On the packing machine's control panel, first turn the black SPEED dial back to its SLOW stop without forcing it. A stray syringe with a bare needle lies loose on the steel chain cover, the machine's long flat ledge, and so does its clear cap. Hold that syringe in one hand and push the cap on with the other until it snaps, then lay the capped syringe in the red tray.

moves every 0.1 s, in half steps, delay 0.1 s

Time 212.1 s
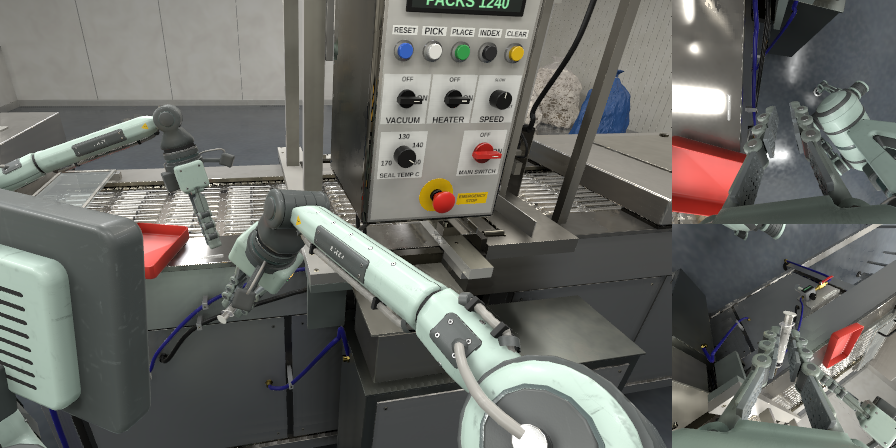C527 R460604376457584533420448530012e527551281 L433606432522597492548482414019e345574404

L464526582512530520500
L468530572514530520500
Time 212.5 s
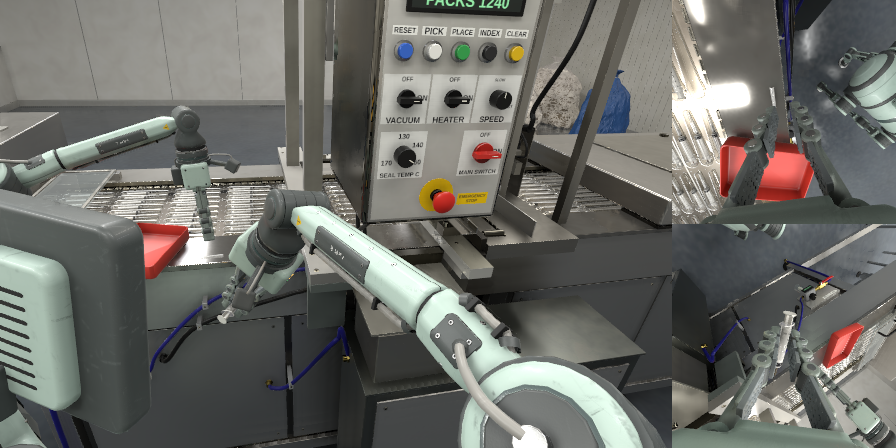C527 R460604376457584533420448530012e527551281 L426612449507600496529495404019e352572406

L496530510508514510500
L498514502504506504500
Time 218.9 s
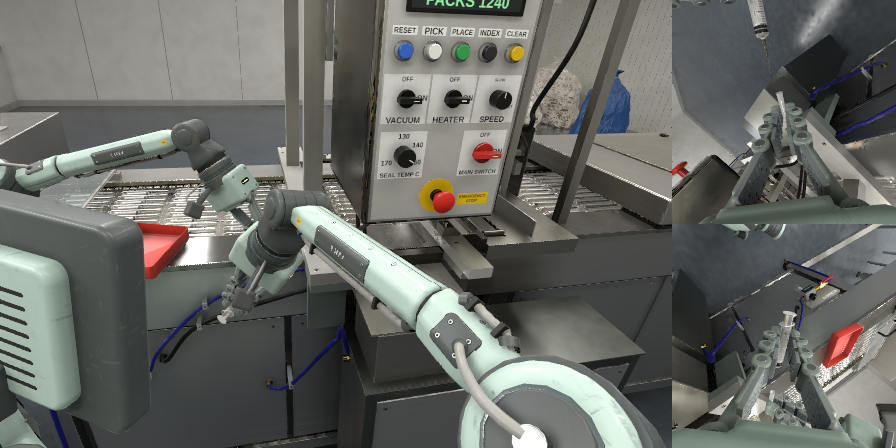C527 R460604376457584533420448530012e527551282 L470599408555583490427554542005e355572407

L500500500498502500500
hold
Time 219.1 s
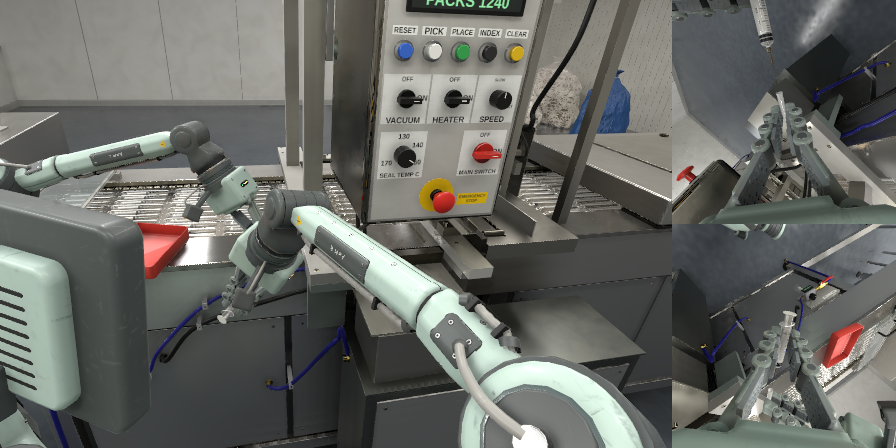C527 R460604376457584533420448530012e527551282 L470599407555583489427554542005e355572407

hold
L498500498
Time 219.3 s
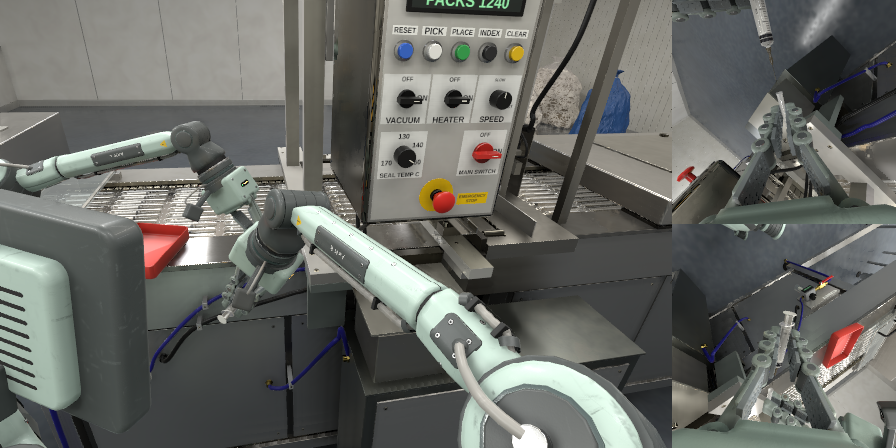C527 R460604376457584533420448530012e527551282 L470599407555583488428554543005e355573407

L496502496
L494502490
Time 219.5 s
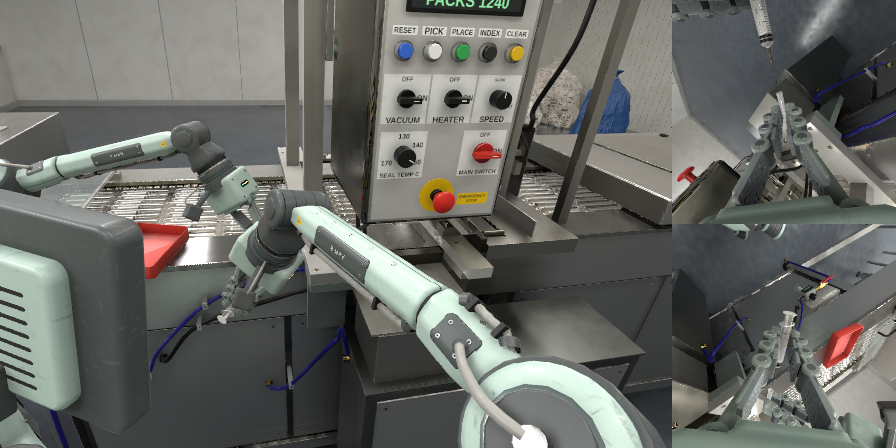C527 R460604376457584533420448530012e527551282 L470599406555583488428554543005e355572407

L492502482
L488504474
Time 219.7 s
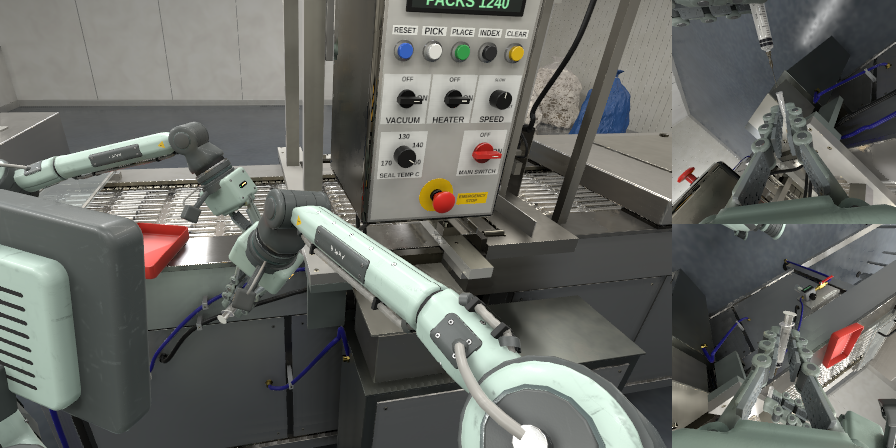C527 R460604376457584533420448530012e527551281 L469599406555583488428554543005e354573407

L486504472
L488504472
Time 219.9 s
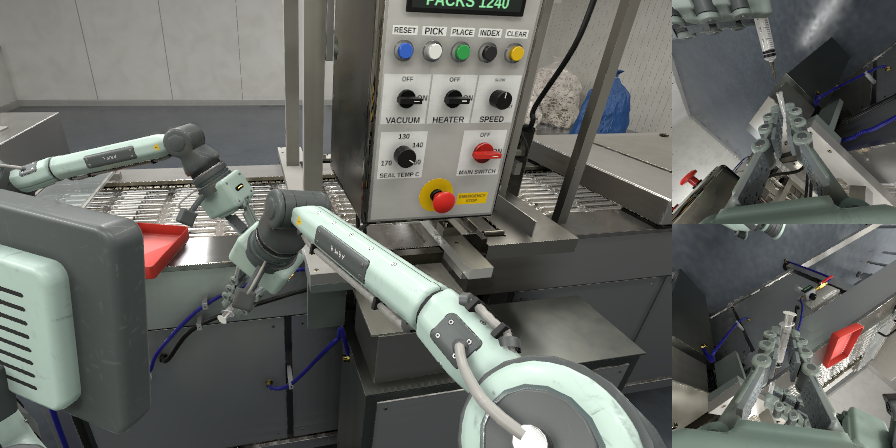C527 R460604376457584533420448530012e527551282 L468600403555583489428554543005e353572406

L488504474
L490504480
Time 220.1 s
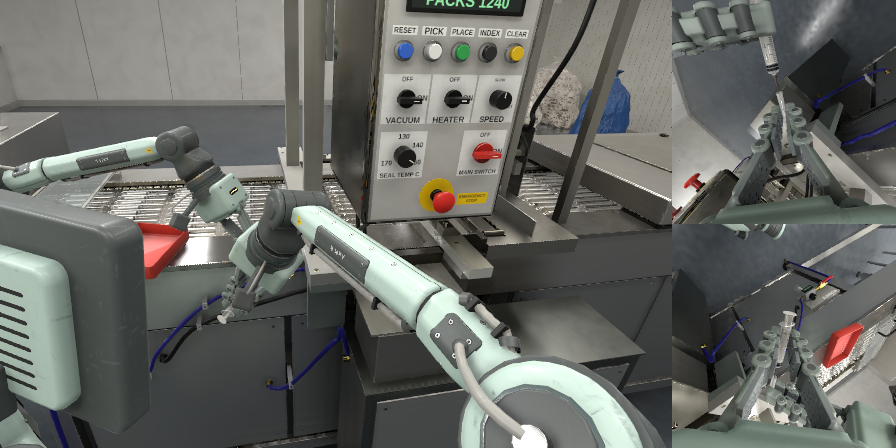C527 R460604376457584533420448530012e527551282 L467600400555583489428554543005e351572405

L492502486
L494502486e496506502
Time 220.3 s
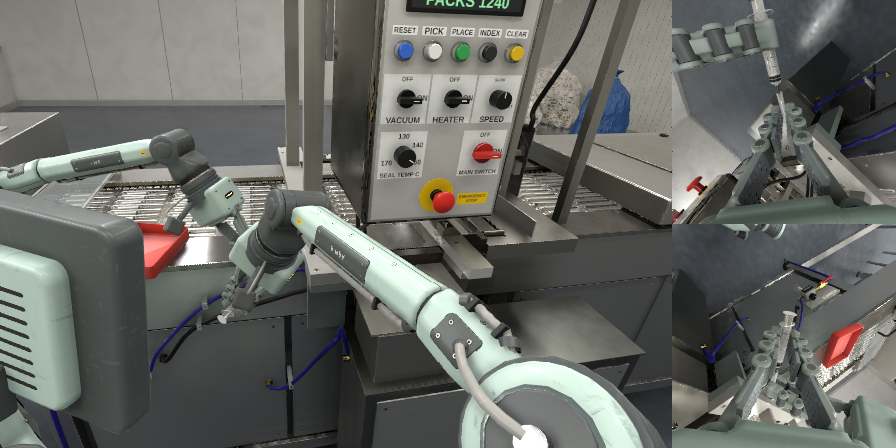C527 R460604376457584533420448530012e527551282 L465600397555583489428554543005e349572405

L494502486
L494504484
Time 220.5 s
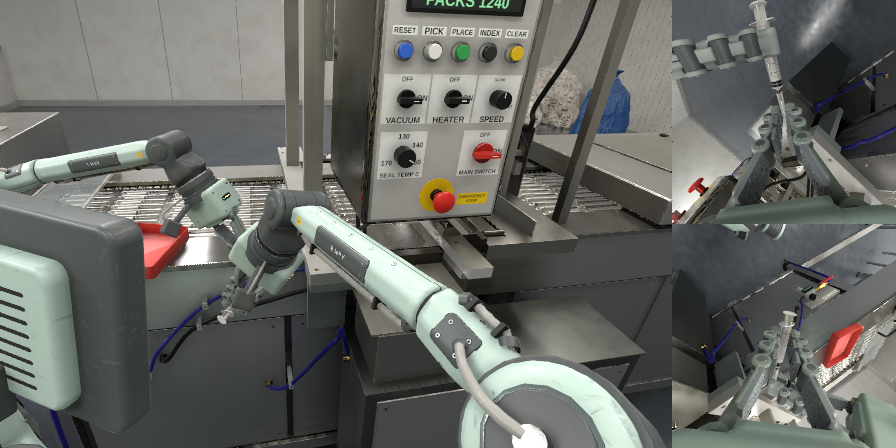C527 R459604376457584533420448530012e527551282 L465601396555583489428554543005e349573405

L492502482
L494502484
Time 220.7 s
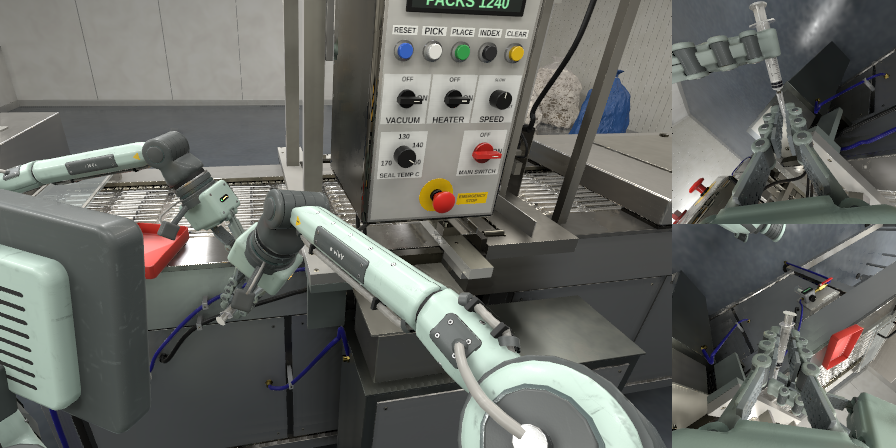C527 R459604375457584532420448530012e527551282 L464601395556582490428554543005e348573405

hold
hold
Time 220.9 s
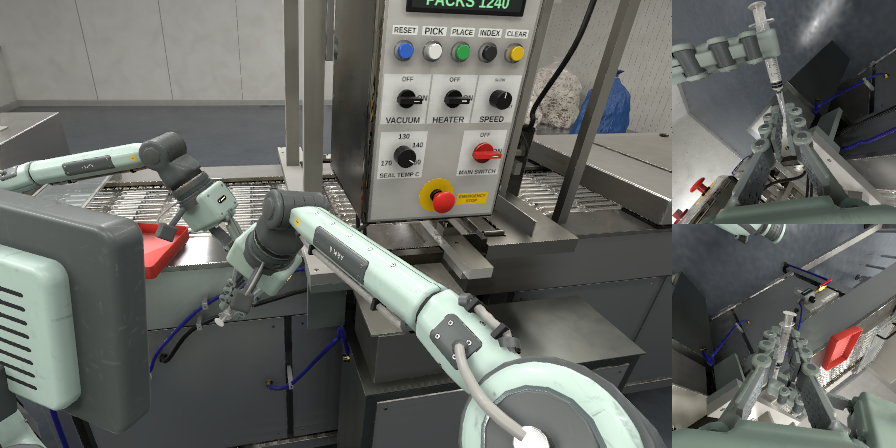C527 R459604375457584532420448529012e527551281 L464601395556582490428554542005e348573404

L500500494
L504500502
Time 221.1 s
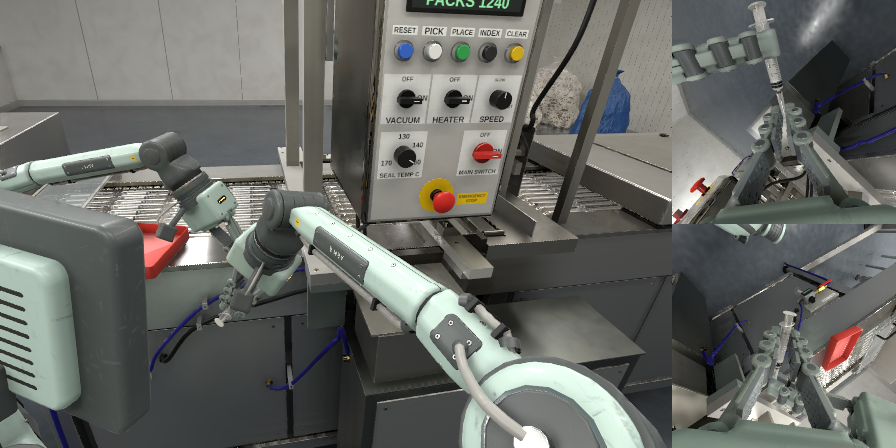C527 R459604375457584532420448529012e527551281 L464601395556582490428554542005e348573404

L506500506
L506500510
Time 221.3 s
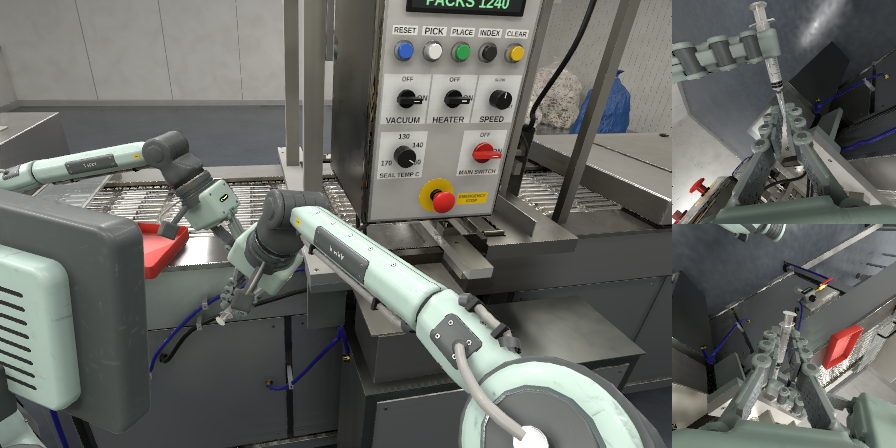C527 R459604376457584532420448530012e527551281 L465601395555583489428554543005e348573405

L504500508
hold
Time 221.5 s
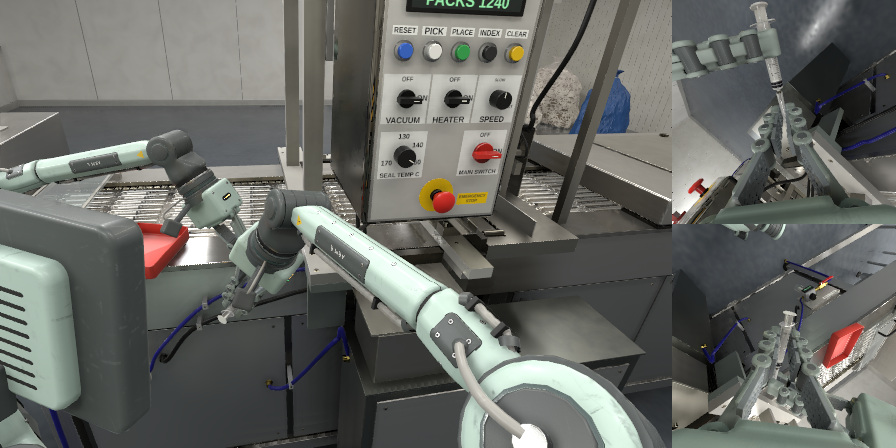C527 R460604376457584533420448530012e527551282 L465601396555583488428554543005e349573405

hold
R498500498500500500516
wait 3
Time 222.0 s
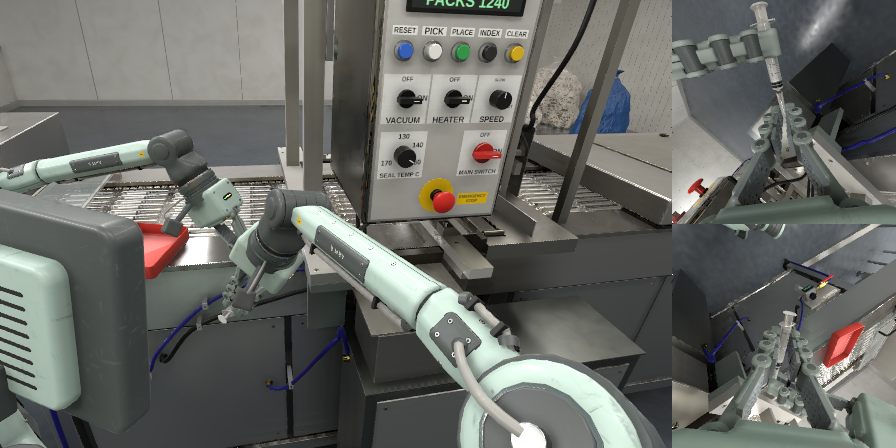C527 R460604377457584533420448530012e527551282 L465601396555583488428554543005e350573405

hold
hold
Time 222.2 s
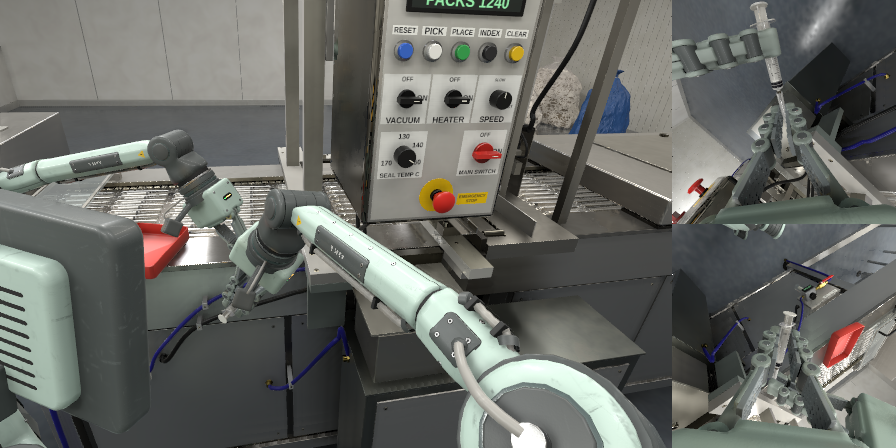C527 R460604377457584533420448530016e527551282 L465601396555583488428554543005e350573405

hold
hold
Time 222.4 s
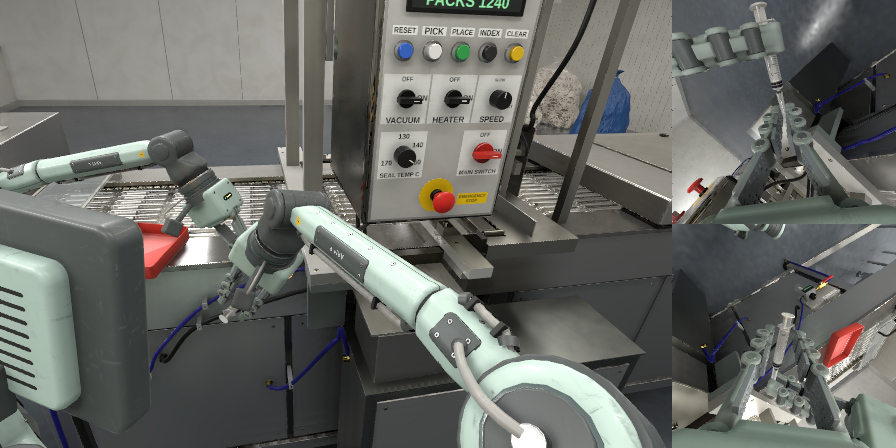C527 R459604376457584533420448530028e527551282 L465601397555583488428554543005e349573405

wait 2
R512480490
R524460478 L498500502
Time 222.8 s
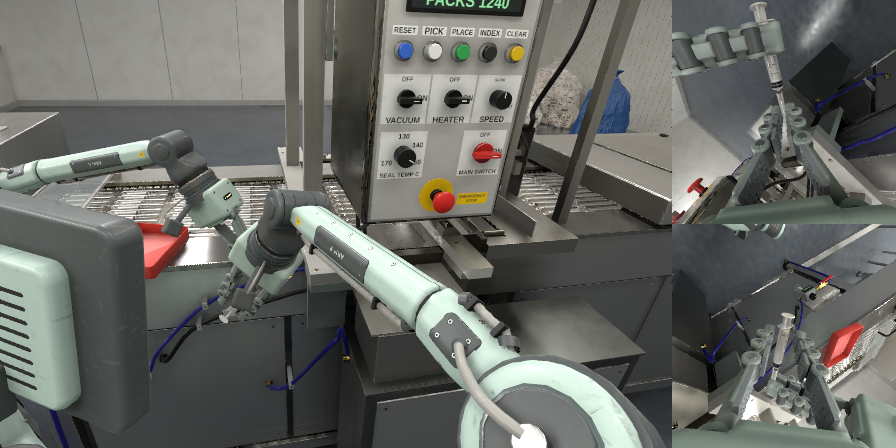C527 R459604376457584533420448530028e527551282 L465601397555583488428554543005e349573405

R532454460 L484500512500498504500
R534456446 L466504526500494508500
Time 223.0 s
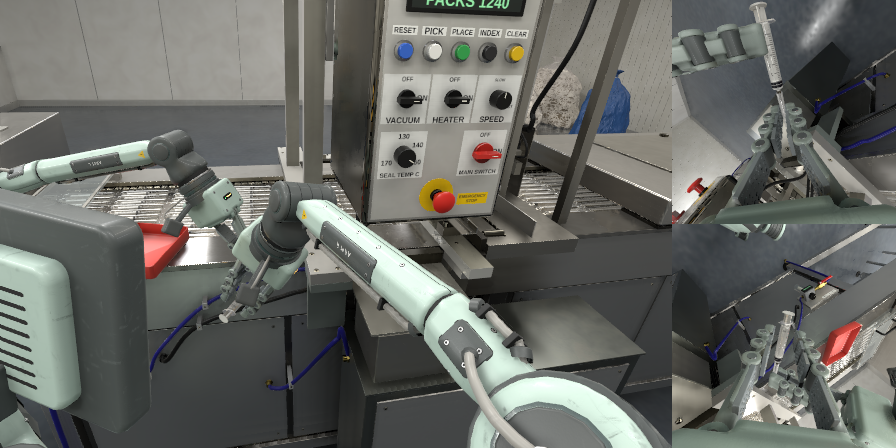C527 R462600374457584533420447530028e528551278 L465601397555583488428554543005e349573405

R534462438 L450506542500492510500
R534472436 L438508552500492514500e470518496
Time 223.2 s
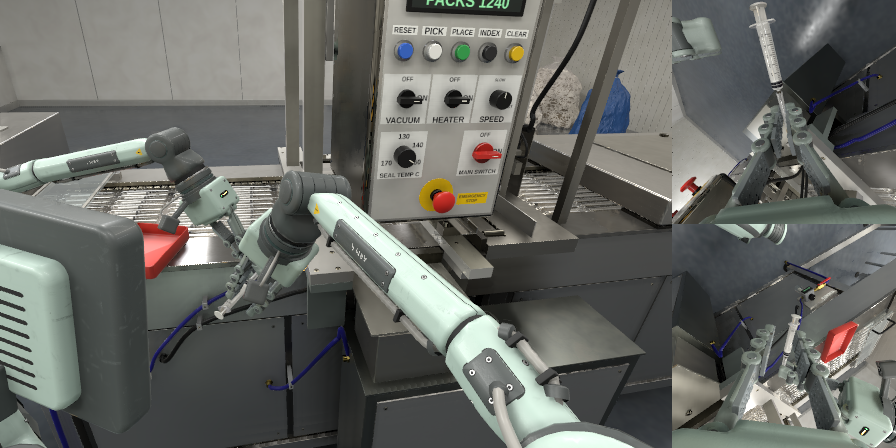C527 R466595368457584534420447530028e530553272 L461601400553584490425552541005e347573405

R528480448 L428510560500492516500e470520496
R520486462 L424510564500490516500e470516494
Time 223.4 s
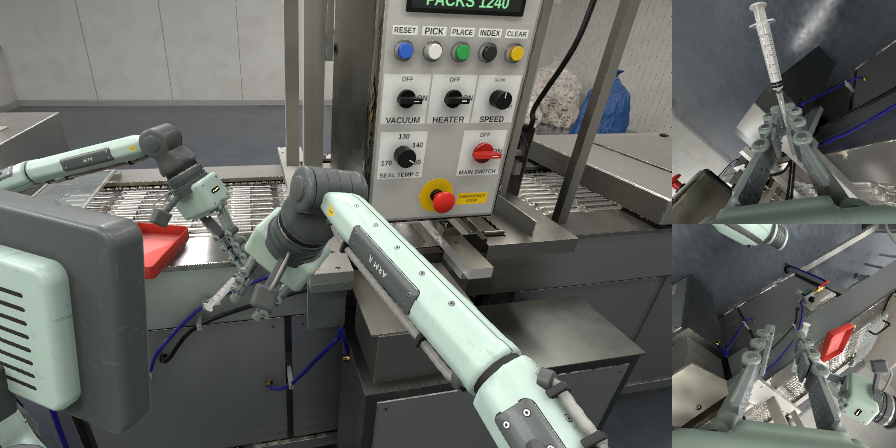C527 R470591361457584534420447530028e532556264 L455602405549586491422549539005e344575404

R510492480 L420510566500490518500e472514494
L420510566500490518500
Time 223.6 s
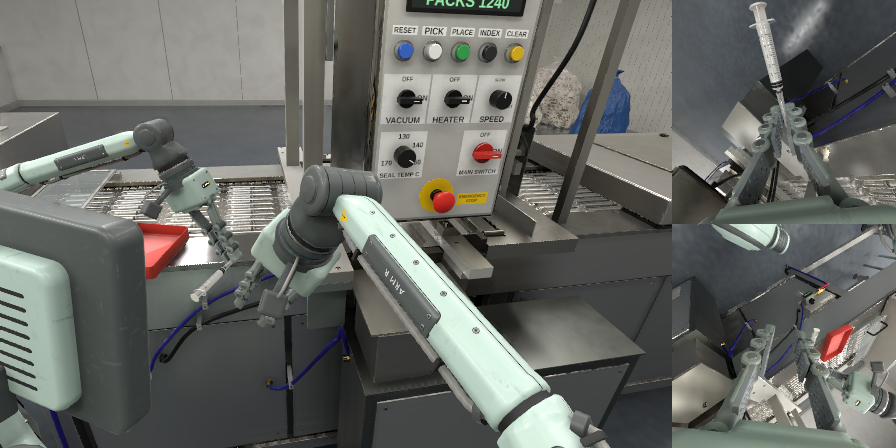C527 R472589356457584534420447530028e533558260 L446603413545589493418544536005e340577403

R500502500 L422510566500490518500
L422510566500490518500
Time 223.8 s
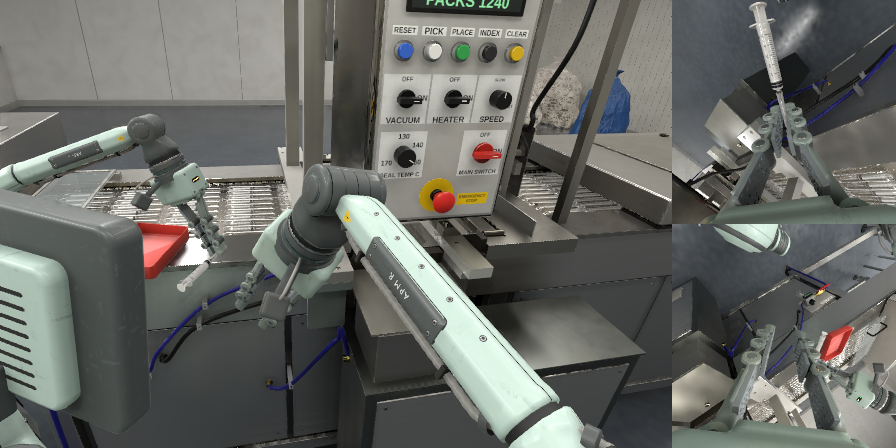C527 R472589356457584534420447530028e533558260 L437604420539592494414539532005e337579403

L422510566502490518500
L422510566502490518500e490510498
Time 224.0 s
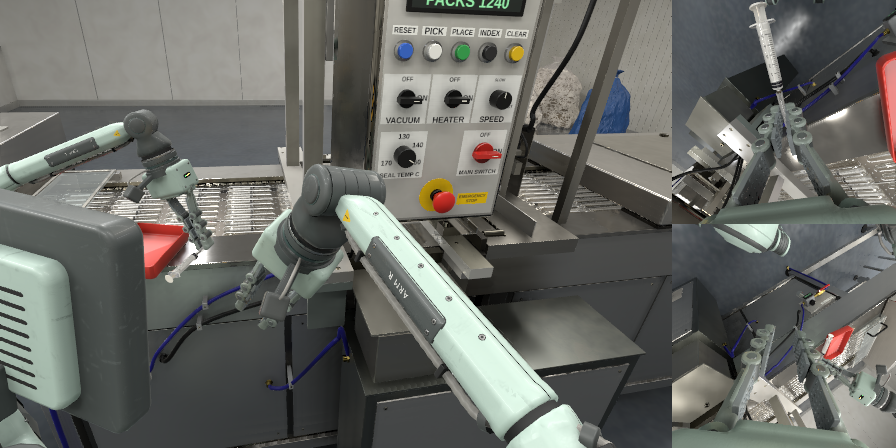C527 R472589356457584533420447530028e533558260 L429605427533594495410533529005e335580402

L422508566500490518500
L422508566500490518500e496492494
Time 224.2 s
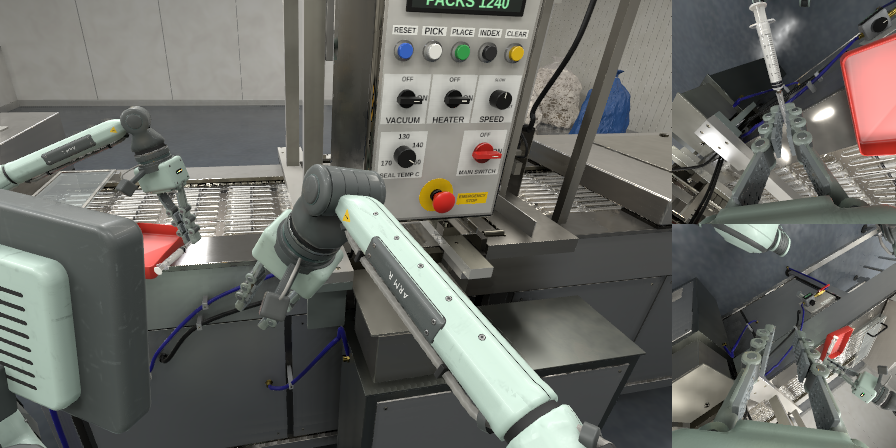C527 R472589356457584533420448530028e533558260 L420606435528596496407528526005e333581401

L422508564502488518500
L422510564502488518500
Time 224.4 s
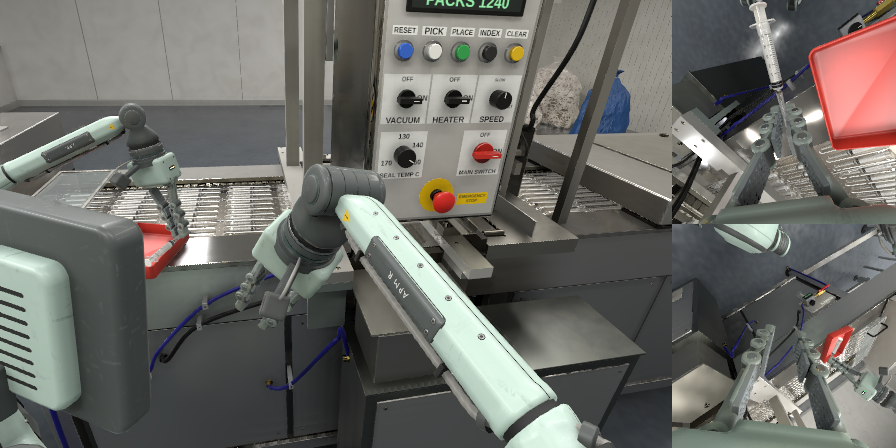C527 R472589356457584533420448530028e533558260 L411607442522598497405522522005e333581401

L422514564500490520500e506486496
L426518562500490522500e512482498
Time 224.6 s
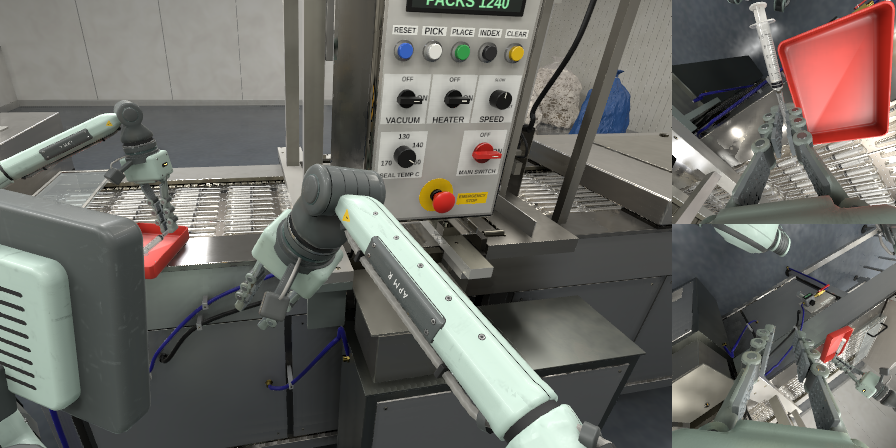C527 R472589356457584533420448530028e533558260 L402608449516599498403516518005e332580400

L440520550502488520500e512486500
L458520536502490518500e512482498
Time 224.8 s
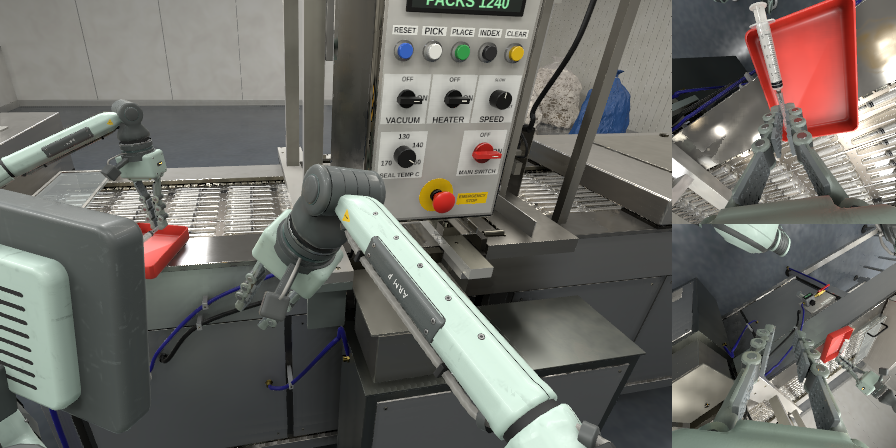C527 R472589356457584533420448530028e533558260 L394610456508600498401508514005e333578400

L478512520502494510500e510484498
hold
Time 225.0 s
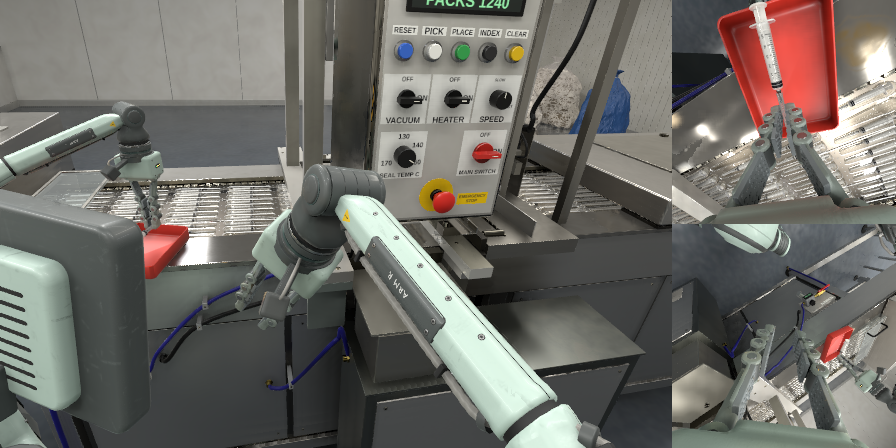C527 R472589356457584533420448530028e533558260 L389613460502600498400502510005e335577400

hold
L500500500
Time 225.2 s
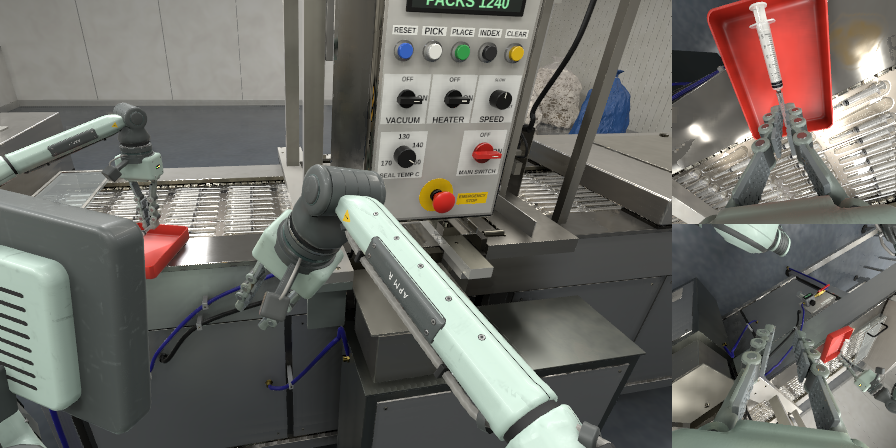C527 R472589356457584533420448530028e533558260 L388613461500600498400500509005e335576400

L500504500
L500524500
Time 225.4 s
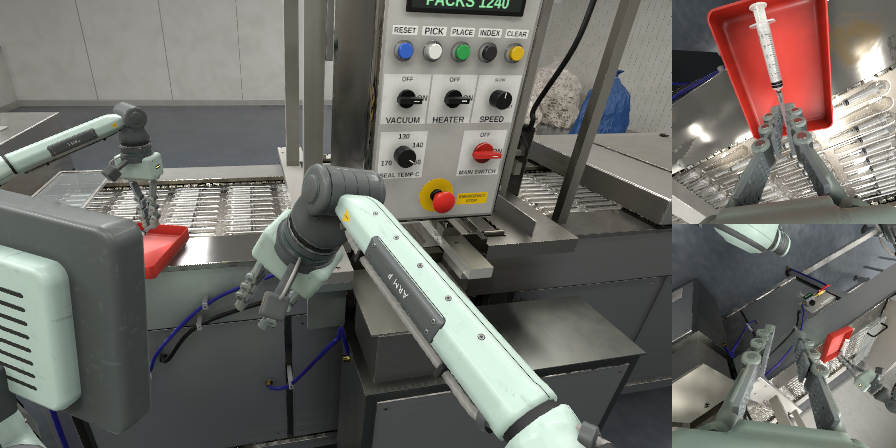C527 R472589356457584533420448530028e533558260 L388613461500600499400500509005e335576400

L500542500
L500546502
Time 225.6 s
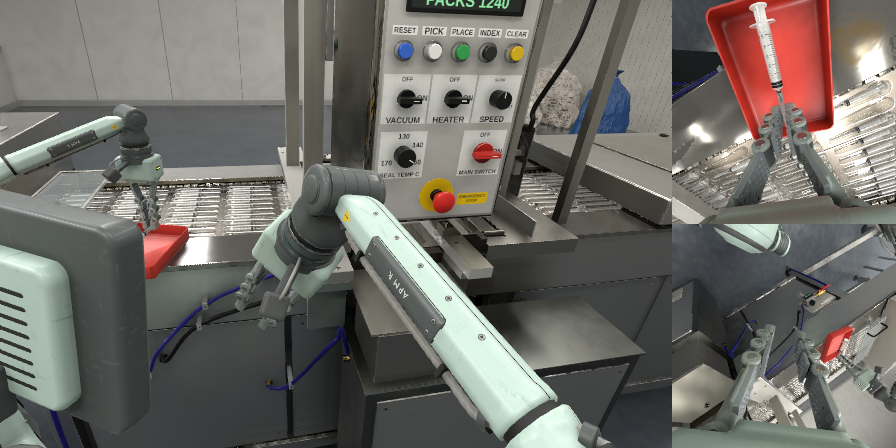C527 R472589356457584533420448530028e533558260 L388615461500600499400500509005e334577400

L500538500
L500530500
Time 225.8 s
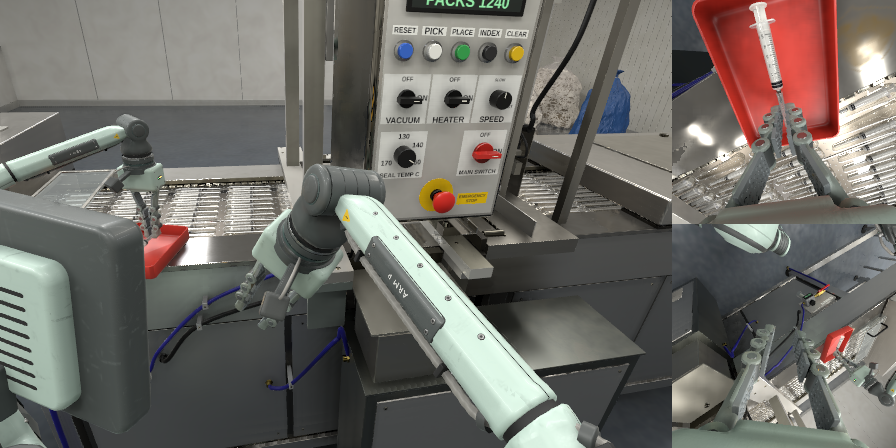C527 R472589356457584533420448530028e533558260 L388620461500600499400500509005e333578400

L500524500
hold
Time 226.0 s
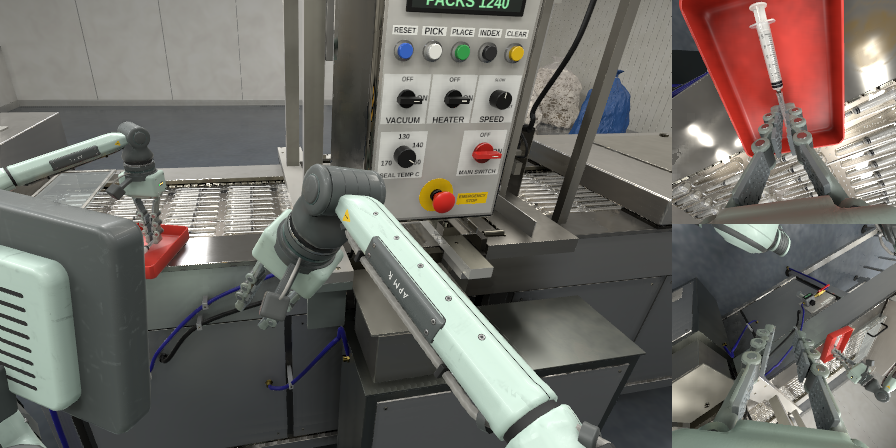C527 R472589356457584533420448530028e533558260 L388624461500600499400500509005e332580400

L500502500
L500500500
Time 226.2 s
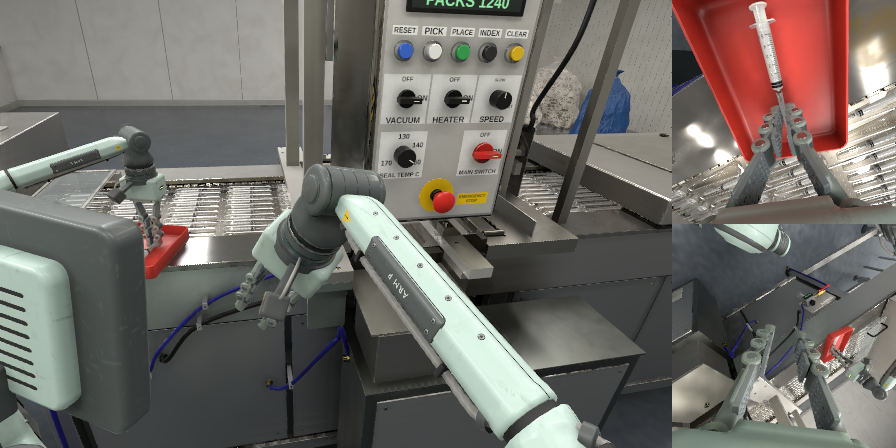C527 R472589356457584533420448530028e533558260 L388626461500600499400500509005e332580400

hold
L500500500500500502514
hold
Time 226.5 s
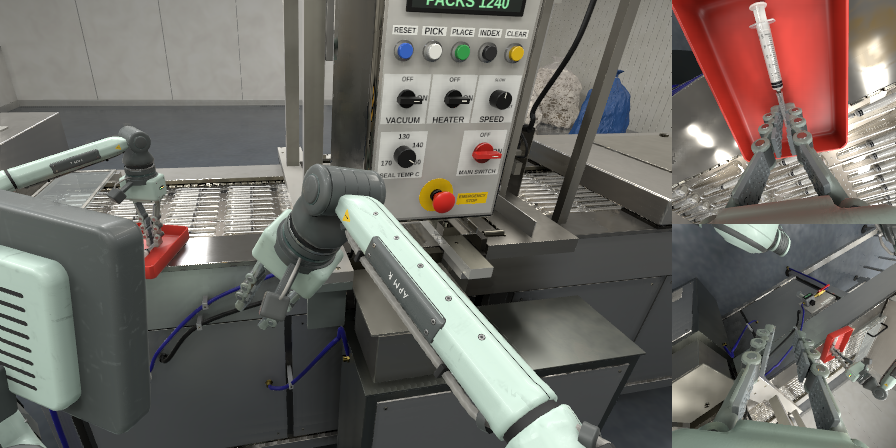C527 R472589356457584533420448530028e533558260 L388626461500600499400500509005e332580400

L500500500500500500500
hold
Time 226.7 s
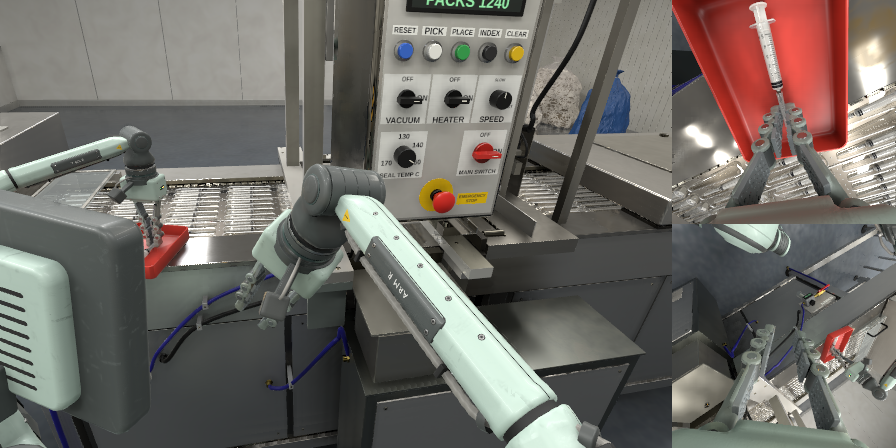C527 R472589356457584533420448530028e533558260 L388626461499600499400500509007e332580400

hold
hold
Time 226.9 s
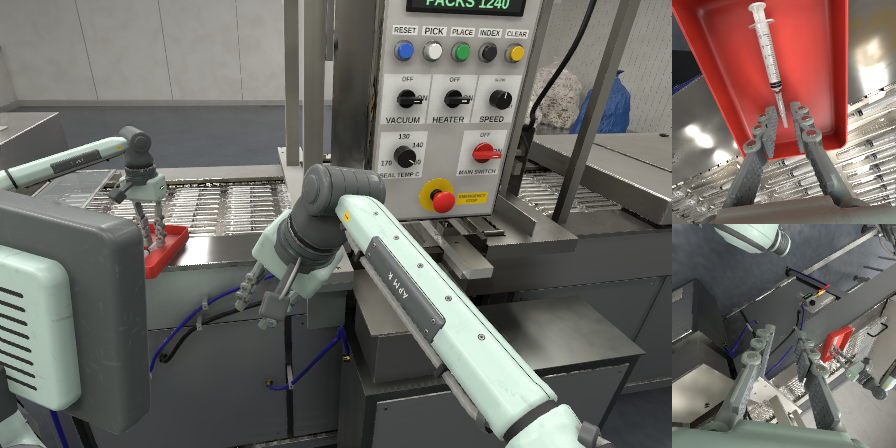C527 R472589356457584533420448530028e533558260 L388626461500600499400500509020e332580400

L500498500
L500478500
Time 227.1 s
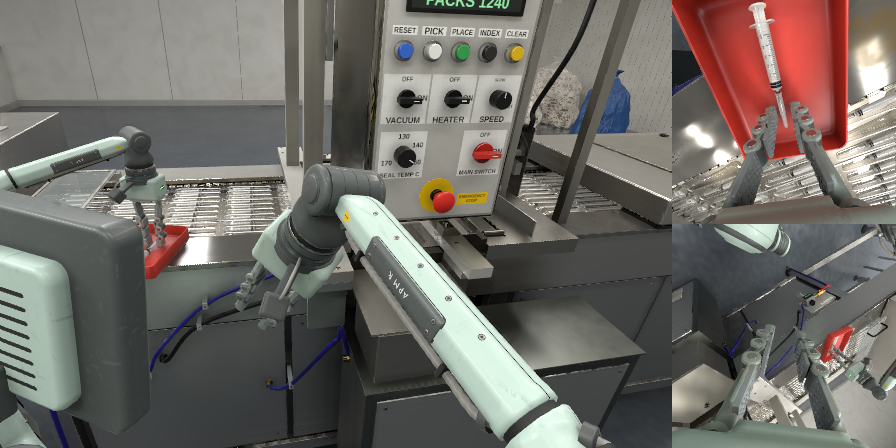C527 R472589356457584533420448530028e533558260 L388626461500600499400500509020e332580400

L500452500
L500430488e510480496
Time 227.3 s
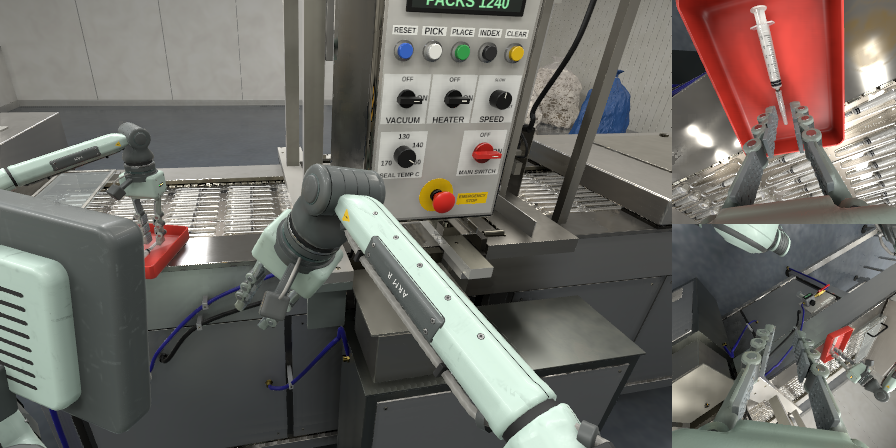C527 R472589356457584533420448530028e533558260 L388622461500600499400500509020e332579400

L498420470e502472486
L496432444e484462466
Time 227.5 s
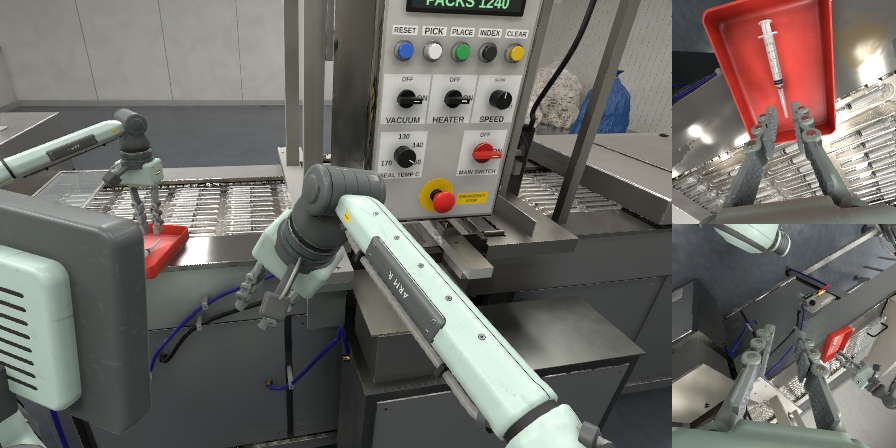C527 R472589356457584533420448530028e533558260 L388614459500600499400500509020e333577400

L494452420e468462452
L492468410e460466444
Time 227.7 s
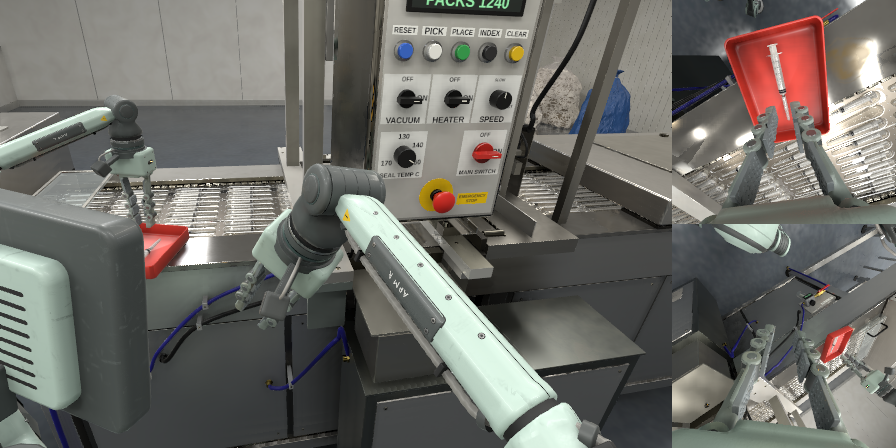C527 R472589356457584533420448530028e533558260 L388607452500600499400500509020e332573396

L492474412e464468442
L494480424e472472448
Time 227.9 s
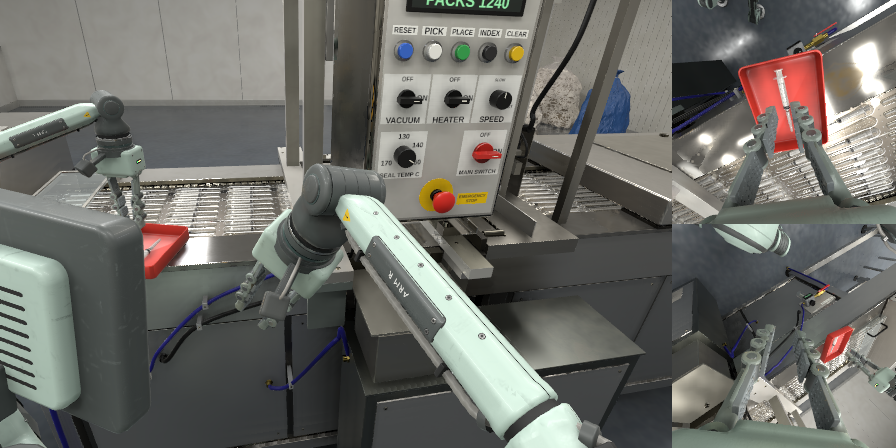C527 R472589356457584533420448530028e533558260 L387603442500600500400500509020e327569390

L494486442e482478460
L496492468e492486478
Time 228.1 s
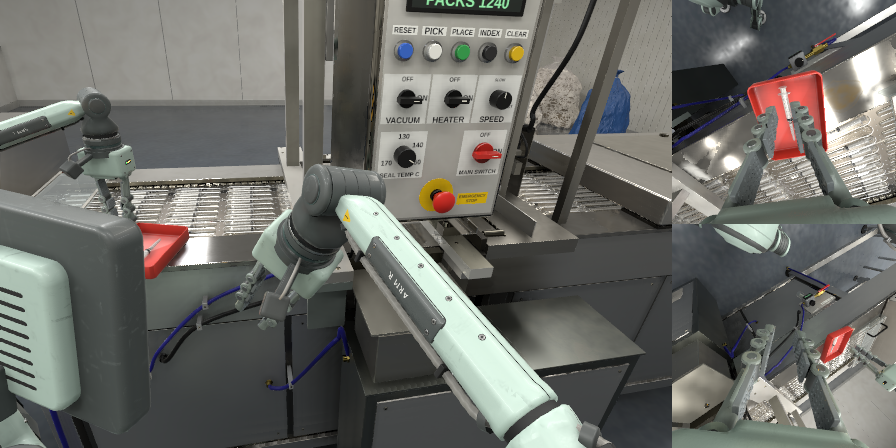C527 R472589356457584533420448530028e533558260 L386601434500600500400500509020e324566384

hold
hold
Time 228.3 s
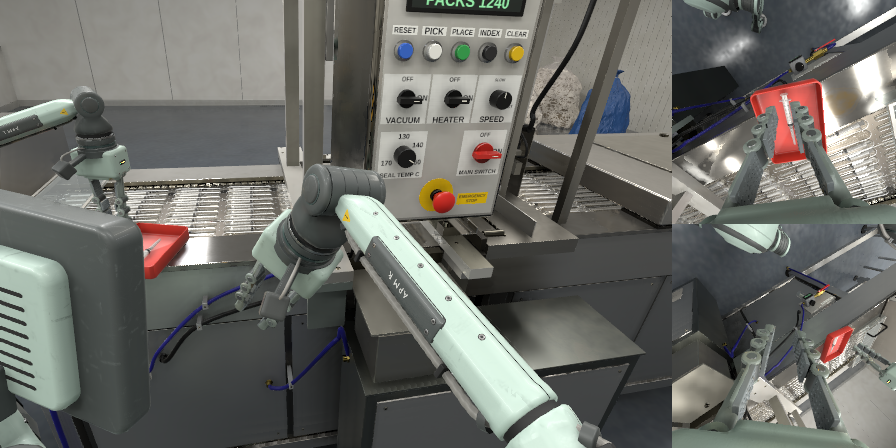C527 R472589356457584533420448530028e533558260 L385600431500600499400500509020e322565381

hold
hold
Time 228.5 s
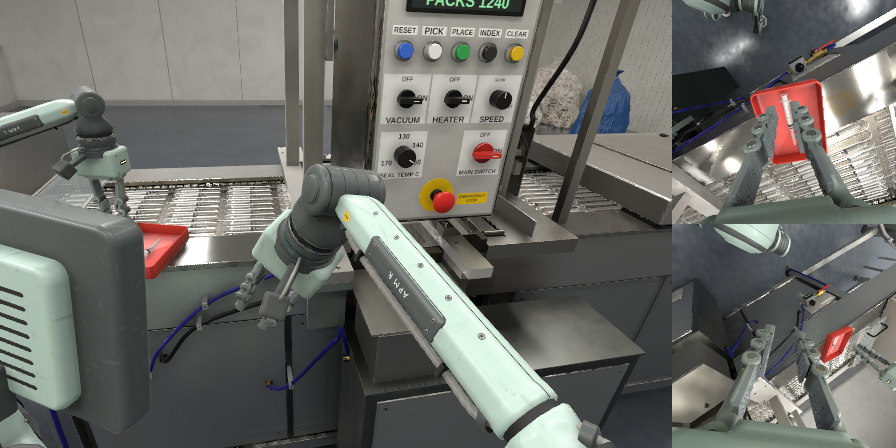C527 R472589356457584533420448530028e533558260 L385601432500600499400500509020e322564381

hold
hold
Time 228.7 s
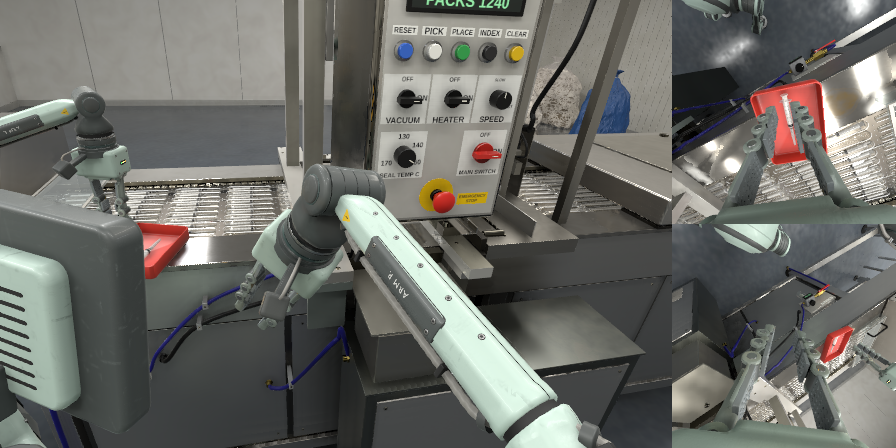C527 R472589356457584533420448530028e533558260 L385601432500600499400500509020e323564381

hold
hold
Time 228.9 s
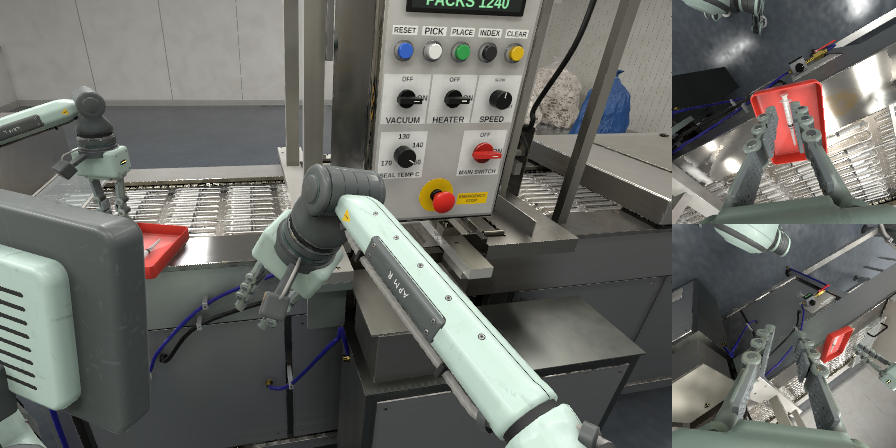C527 R472589356457584533420448530028e533558260 L385601432500600499400500509020e323564381

hold
hold
